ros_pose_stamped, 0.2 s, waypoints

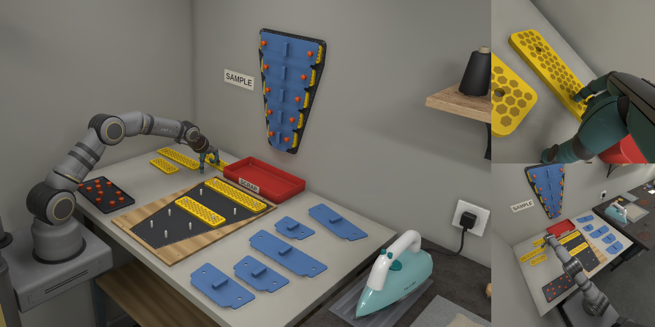R 683 23 18, 5 0 -100, 100 -1 5, 48, tips 13 -1 104, 13 83 105, 5 36 62. Base. Camera -373 -1127 809, 66 60 -44, 69 -72 4
pose: {position: {x: 0.6827, y: 0.0229, z: 0.0178}, orientation: {x: 0.711, y: 0.703, z: 0.018, w: 0.016}}
gripper: {position: 0.0475}
thumb: {thumb_x: 0.0127, thumb_y: -0.0007, thumb_z: 0.1044}
index: {index_x: 0.0127, index_y: 0.0825, index_z: 0.1046}
middle: {middle_x: 0.0051, middle_y: 0.0364, middle_z: 0.0619}
base: {forward: 0.0000, left: 0.0000, turn_left: 0.000}

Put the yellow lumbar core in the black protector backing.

pose: {position: {x: 0.6676, y: 0.0109, z: 0.0156}, orientation: {x: 0.712, y: 0.702, z: 0.013, w: 0.012}}
gripper: {position: 0.0453}
thumb: {thumb_x: 0.0127, thumb_y: -0.0008, thumb_z: 0.1044}
index: {index_x: 0.0127, index_y: 0.0775, index_z: 0.1056}
middle: {middle_x: 0.0051, middle_y: 0.0364, middle_z: 0.0620}
base: {forward: 0.0000, left: 0.0001, turn_left: 0.000}
